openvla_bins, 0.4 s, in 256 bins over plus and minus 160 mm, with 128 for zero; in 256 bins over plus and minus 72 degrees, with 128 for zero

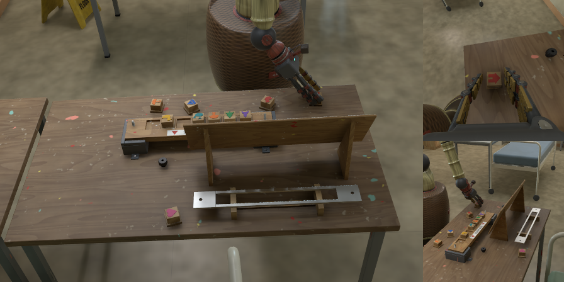R 353 -166 1737, 68 59 44, -15 70 -70, 56. Base. Camera 1160, -7 -71 -70

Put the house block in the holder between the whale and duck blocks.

129 128 128 128 128 128 47 128 128 128
